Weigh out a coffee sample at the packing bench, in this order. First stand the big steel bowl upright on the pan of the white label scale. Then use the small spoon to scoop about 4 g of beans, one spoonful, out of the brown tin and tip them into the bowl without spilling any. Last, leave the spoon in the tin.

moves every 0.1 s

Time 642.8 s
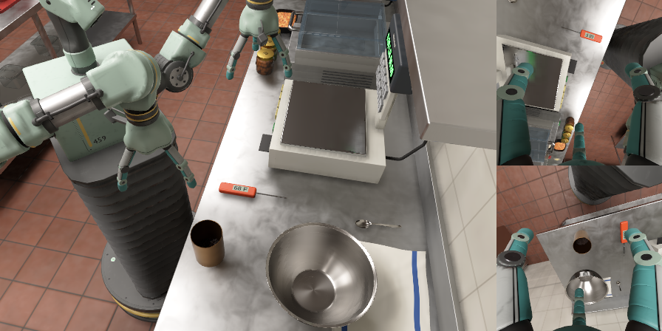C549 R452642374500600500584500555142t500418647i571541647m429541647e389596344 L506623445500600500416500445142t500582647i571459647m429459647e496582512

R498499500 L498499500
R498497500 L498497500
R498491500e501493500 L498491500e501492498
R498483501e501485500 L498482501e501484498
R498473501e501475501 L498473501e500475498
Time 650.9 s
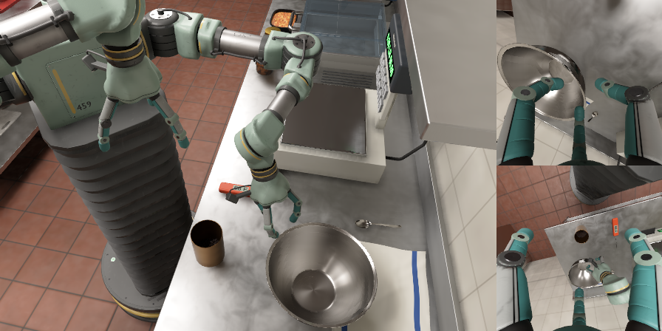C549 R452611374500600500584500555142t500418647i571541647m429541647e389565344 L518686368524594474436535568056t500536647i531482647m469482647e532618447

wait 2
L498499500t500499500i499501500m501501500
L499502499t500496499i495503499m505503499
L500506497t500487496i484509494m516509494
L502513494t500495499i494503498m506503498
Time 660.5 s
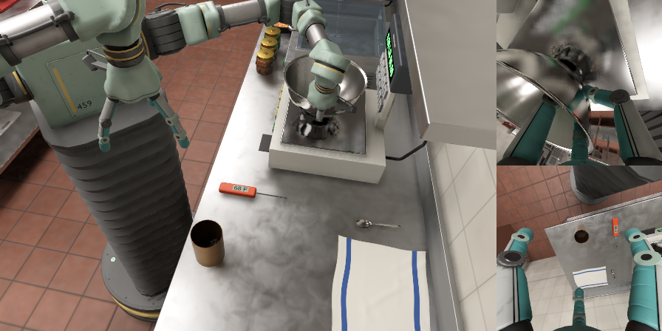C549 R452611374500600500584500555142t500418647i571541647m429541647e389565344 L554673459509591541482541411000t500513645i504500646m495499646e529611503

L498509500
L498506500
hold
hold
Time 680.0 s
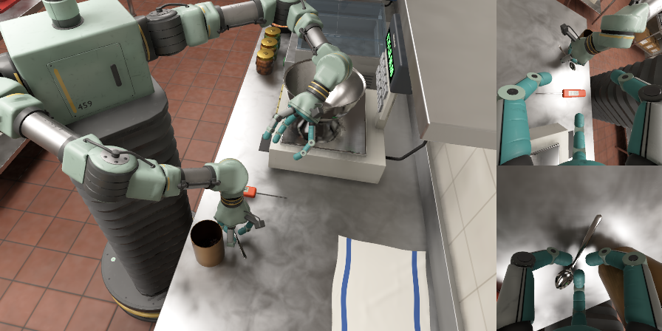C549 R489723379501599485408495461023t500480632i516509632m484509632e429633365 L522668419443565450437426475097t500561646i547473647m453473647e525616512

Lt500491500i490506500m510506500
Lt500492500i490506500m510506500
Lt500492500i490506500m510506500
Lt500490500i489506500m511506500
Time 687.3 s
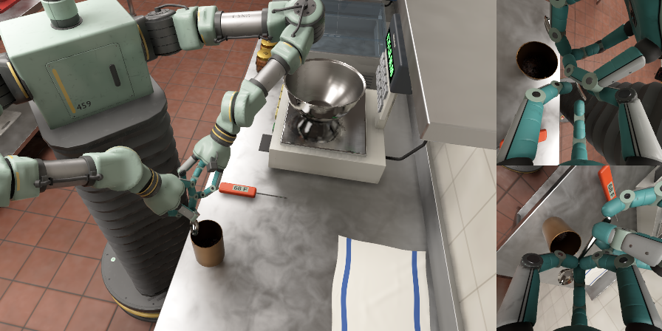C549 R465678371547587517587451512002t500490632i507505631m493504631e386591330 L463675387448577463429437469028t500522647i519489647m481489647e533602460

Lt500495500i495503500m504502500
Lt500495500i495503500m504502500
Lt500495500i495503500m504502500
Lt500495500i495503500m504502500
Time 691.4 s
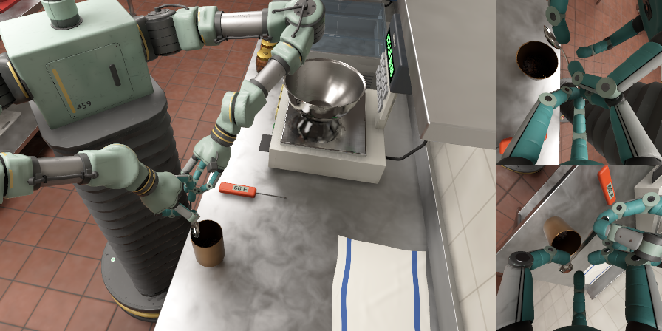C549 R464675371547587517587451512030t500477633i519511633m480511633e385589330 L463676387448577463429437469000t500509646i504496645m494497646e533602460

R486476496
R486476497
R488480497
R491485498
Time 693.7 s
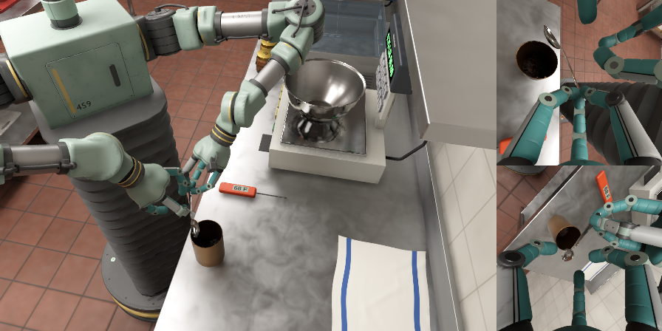C549 R460667369547587517587451512047t500454641i521512636m479512636e378582330 L463676387448577463429437469000t500509646i504496645m494497646e533602460

Rt500493501
Rt500493501m499501501
Rt500493501i500501501 L499498501
Rt500493500m499500501 L501494504499499502500
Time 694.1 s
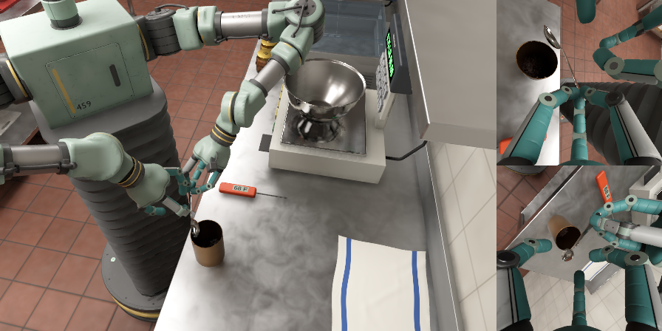C549 R460667369547587517587451512054t500446642i522512637m478513637e378582330 L463676387448577463429437469000t500509646i504496645m494497646e533602460

R498499500501501499500t500493500i501501501 L505488508499497504500
R495501498503503498500t500493500i501500501 L511479515499495507500
R490504494506508496500t500493499i501500501m500501501 L517469521499493510500
R483509489511514493500t500494499m500501501 L524459528499491514500
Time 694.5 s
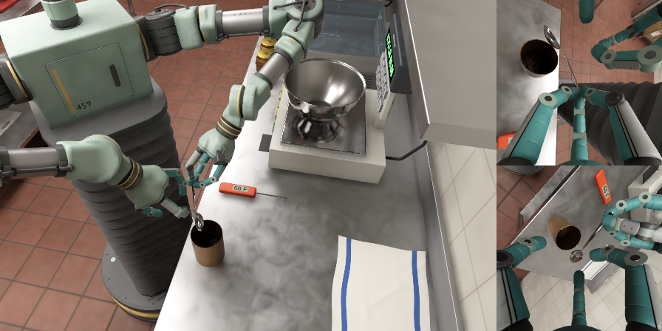C549 R459667369548586517586450509061t500437642i523513638m478513638e376584329 L466671391445574460434433466000t500509646i504496645m494497646e534603470

R477515483517521490500t500494499i501500501 L529452533499489517500
R473522478524527487500t500495499m499500501 L531447537498488519500
R471528475531531485500t500496499i501501501m499500501 L532445538498488520500
R473533475535533484500t500497500 L532444539498488520500
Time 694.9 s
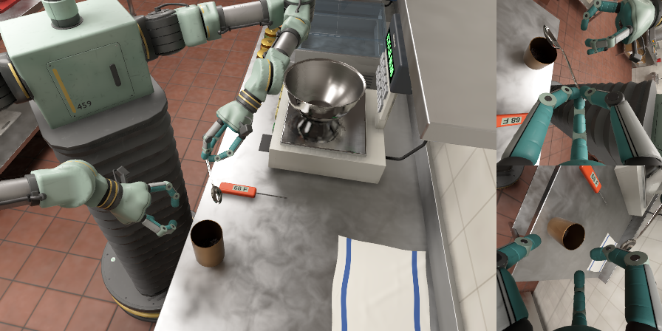C549 R453672363563575521578442477066t500431641i524513639m477514639e358602321 L476656401439562452452422460000t500509646i504496645m494497646e531609496

R476537477538533484500i501501501m499500501 L533444539498488520500
R482542480540531484500 L533444539498488520500
R488546483542528485500t500499500m499501501 L534444539498488521500
R495550488544525485500t500498500i501500501 L534444539498488521500
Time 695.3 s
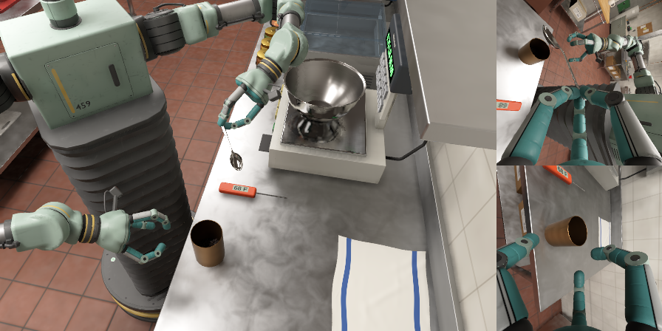C549 R448684357581553524553450431069t500429641i524514640m476514640e336632323 L486639412434548442475413457000t500509646i504496645m494497646e523615516

R500553492545522485500m499501501 L533445539498488520500e475522536
R504552496543519485500t500498500 L531449536499489518500e479520529
R506548498539515486500t500498500i501501501 L527455532499490516500e483519521
R507537500531511489500m499500501 L520465525499492513500
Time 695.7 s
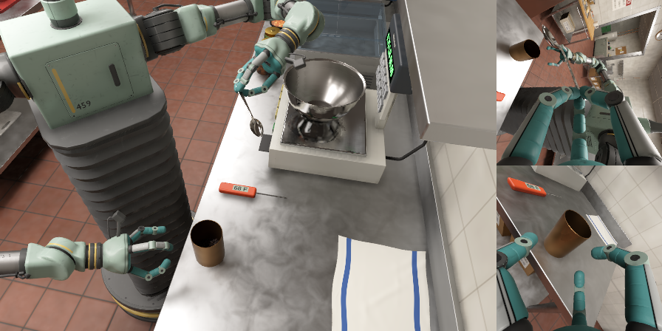C549 R449699355593529524530482406072t500426641i525514641m475515641e331653331 L496623423434534433498410456000t500509646i504496645m494497646e516622527

R506527501523508492500t500498500 L514474518499494510500
R504516501i501501501 L508484511
Rt500498500m499501501
hold
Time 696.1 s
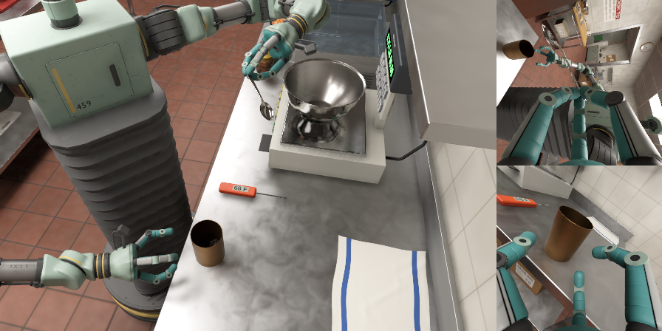C549 R451706355596518523523499403074t500425641i526515642m474515642e335659333 L501617427435528430508410457000t500509646i504496645m494497646e513624529

R499499501501500499500t500498500i501500501m499501501
Rt500498500
Ri501500501m499501501
Rt500498500i501501501
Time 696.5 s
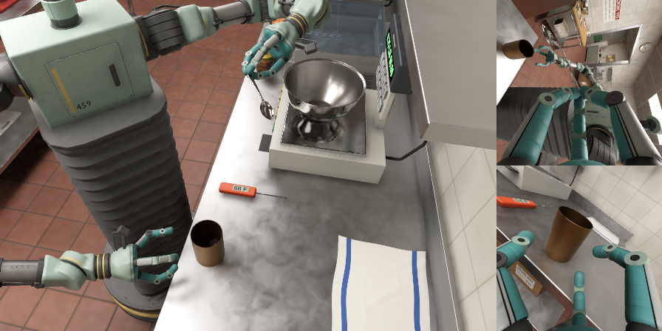C549 R451706355596517523523500403079t500422641i528516643m473516643e335660333 L501616427434528430508410457000t500509646i504496645m494497646e513624529

Rt500496500i502502502m497501502
R500499501t500496500i503502502m497501502
R502500501t500496499m497501502
R506500502t500495499i503501502m497502502
R510501502t500495499i503501502
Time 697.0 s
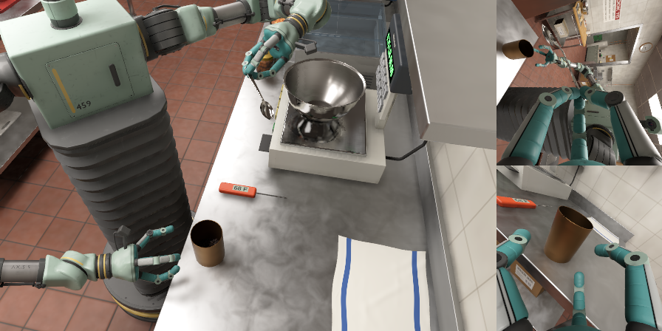C549 R452706355596517523523500403087t500416641i531518645m469517645e336660333 L501616427434528430508410457000t500509646i504496645m494497646e513624529

R514501503
R517502504t500496499
R518502505t500496499
R520502505t500496499
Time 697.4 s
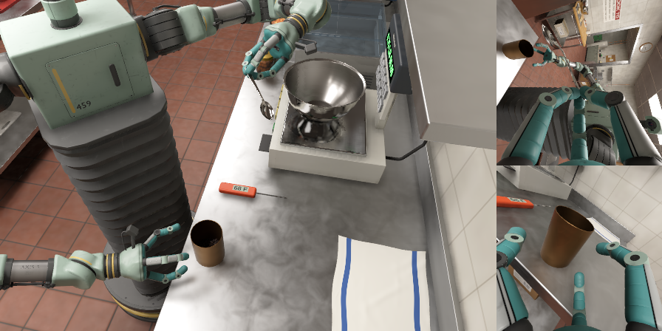C549 R457707356596517523523500403093t500411640i533519647m468518646e340662334 L501616427434528430508410457000t500509646i504496645m494497646e513624529

R520502505t500496499
R521502506t500496499
R521502506t500496499
R521502506t500496499
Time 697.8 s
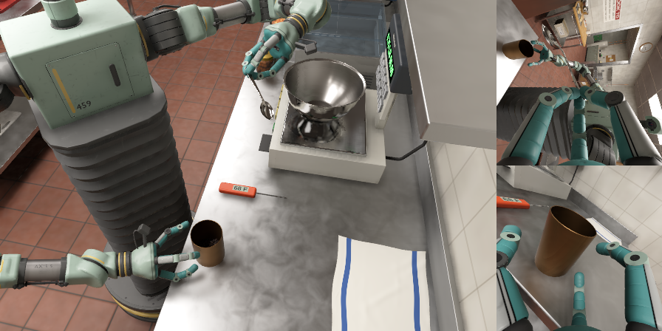C549 R463708357596517523523500403096t500406638i533519647m468518646e346665335 L501616427434528430508410457000t500509646i504496645m494497646e513624529

R520502505t500495498
R519503505t500495498
R517502505t500494497
R514502504t500494497
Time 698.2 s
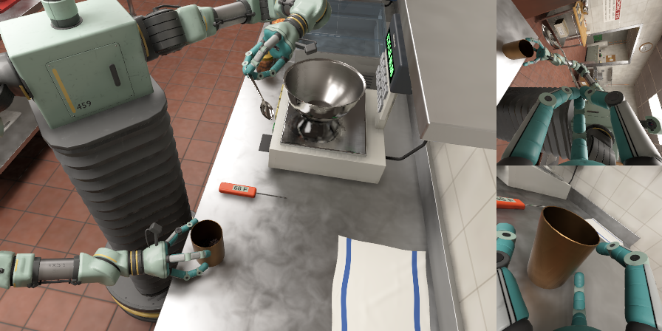C549 R470709359596517523523500403101t500399636i533519647m468518646e351667336 L501616427434528430508410457000t500509646i504496645m494497646e513624529

R510500504t500494496
R507500503t500494496
Rt500493495
hold
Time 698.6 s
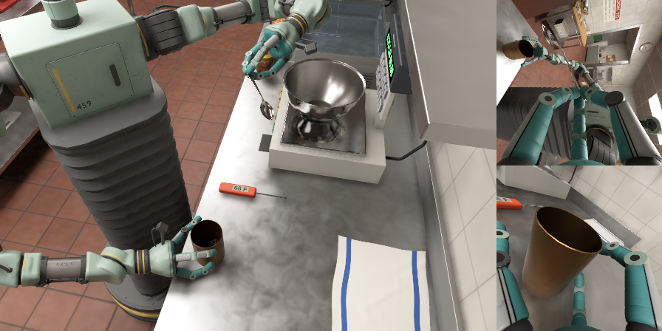C549 R473710359596517523523500403107t500391630i533519647m468518646e354668337 L501616427434528430508410457000t500509646i504496645m494497646e513624529

Rt500493494
Rt500495495
hold
hold
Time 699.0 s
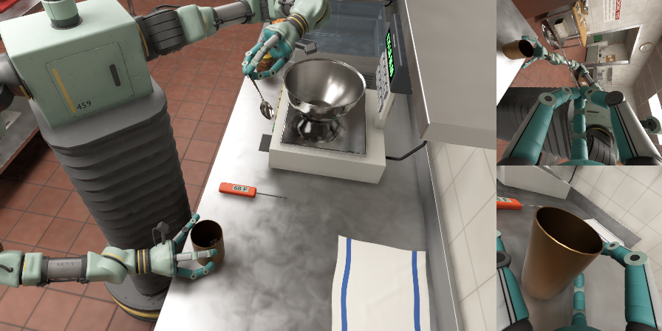C549 R473710360596517523523500403111t500385625i533519647m468518646e354669337 L501616427434528430508410457000t500509646i504496645m494497646e513624529

hold
hold
R499498500
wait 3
Rt500512511i494497500m505497501
Rt500515513i495497501m504498502
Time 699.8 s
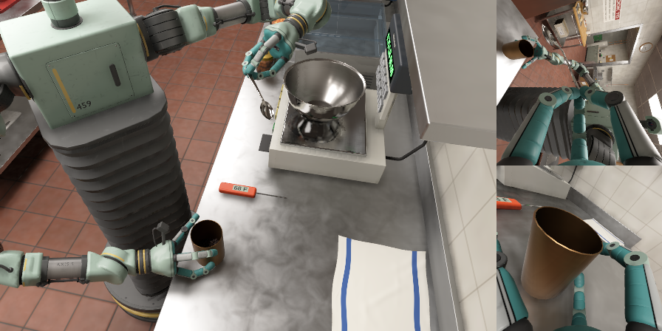C549 R474710359596517523523500403109t500386626i532518647m469518646e355668337 L501616427434528430508410457000t500509646i504496645m494497646e513624529

Rt500514512i495497501m504498501
Rt500513509i494497500m506497500
Rt500513508i493496499m507496499
Rt500514508i493496499
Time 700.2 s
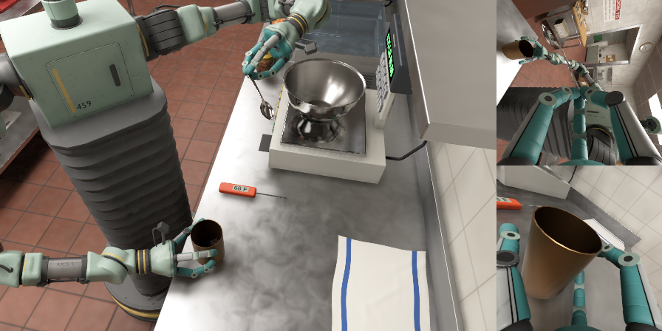C549 R474710359596517523523500403087t500405640i525515647m475515647e355668337 L501616427434528430508410457000t500509646i504496645m494497646e513624529

Rt500515507i494497499m506496499
Rt500513506
Rt500516506i495497499m504497499
Rt500516506i494494499m506494499
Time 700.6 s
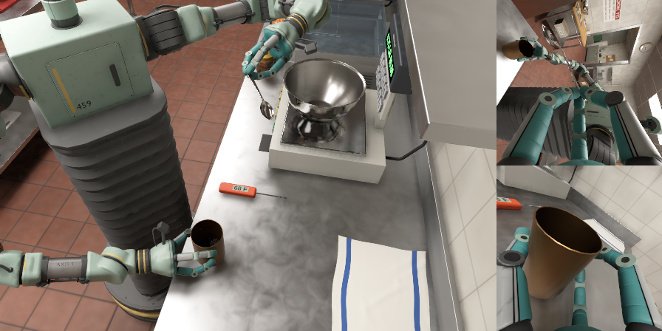C549 R474710360596517523523500403075t500416646i522515647m478515647e355668337 L501616427434528430508410457000t500509646i504496645m494497646e513624529

Rt500517506i495491498m505491498
Rt500517505i495488496m505488497
Rt500517505i494488496m505488496
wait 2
R499496501
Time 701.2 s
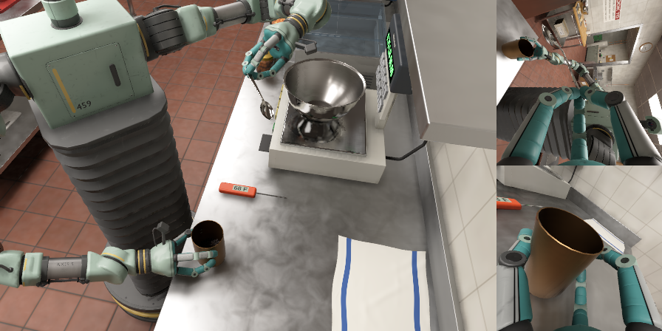C549 R474710359596517523523500403074t500419647i522516648m479516648e355668337 L501616427434528430508410457000t500509646i504496645m494497646e513624529

R499491501
R501483501498500499500
R504473501496499498500
R510461501491498497500
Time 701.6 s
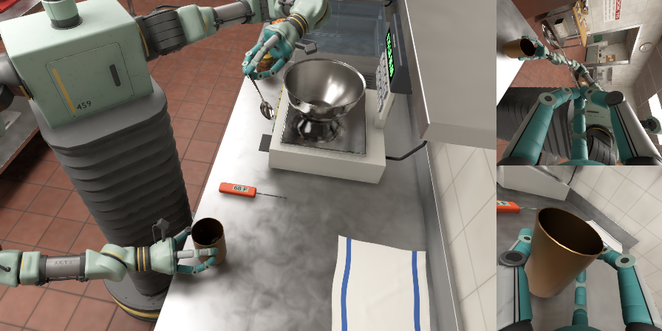C549 R474705360596517523523498403074t500419647i522516648m479516648e354668337 L501616427434528430508410457000t500509646i504496645m494497646e513624529

R516450502485496496500
R525440503479495494500 L498499499
R532433505473493492500 L498499497
R537429505469492490500 L497500494
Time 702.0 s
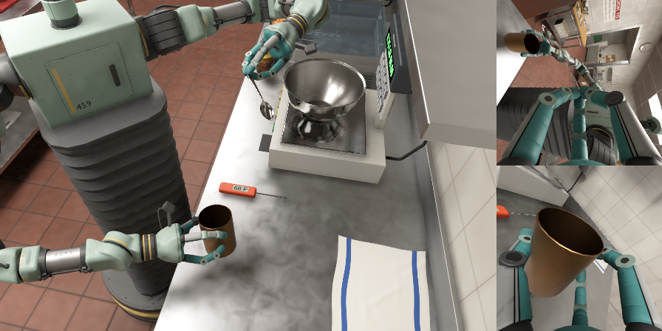C549 R482688360596517525528475407074t500419647i522516648m479516648e356667336 L501616427435528430508410457000t500509646i504496645m494497646e513624529

R539427505467491490500 L496501490
R540426505466491490500 L495503485500500501500
R540425505466492490500 L495503482
R540426505466492490500 L494504479
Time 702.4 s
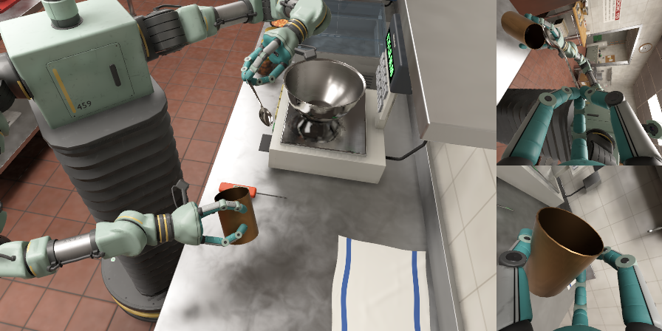C549 R495666361595516528532442425073t500419647i521516648m479516648e369655331 L500618422434527430509410457000t500509646i504496645m494497646e515623527

R540426506466492490500 L494504479500500501500
R541426506466491490500 L494505478
R540427505466491490500 L494504478501500501500
R537431505469492491500 L494504479
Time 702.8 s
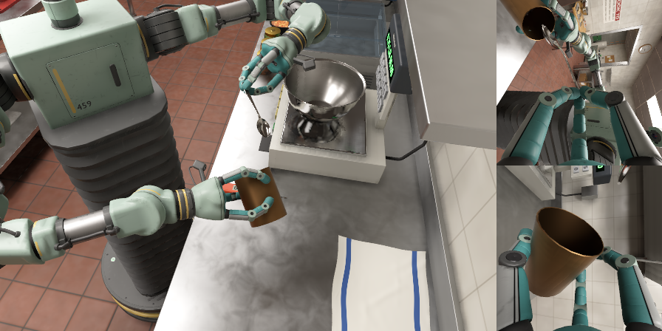C549 R508645363594516531530417453073t500419647i521516648m479516648e383633327 L499620415434527430510410457000t500509646i504496645m494497646e518620523

R532439504472493492500 L495503482
R524451503478495494500 L495502486500499501500
R517464502484496495500 L496501490
R509478502490498497500
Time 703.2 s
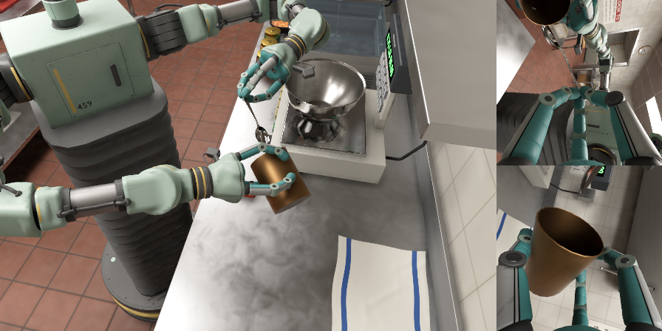C549 R516630364593518532526407476073t500419647i521516648m479516648e393610329 L498621411434526430511411456000t500509646i504496645m494497646e520617520

R503488502 L497499497
hold
hold
L498499500
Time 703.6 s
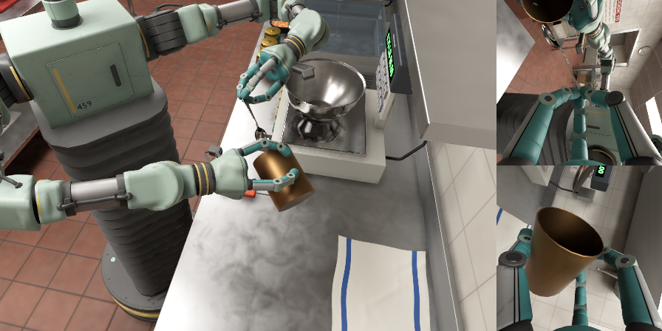C549 R517629364593518532526406479073t500419647i521516648m479515648e394606330 L498621410434526430511411456000t500509646i504496645m494497646e521617520

hold
hold
hold
hold
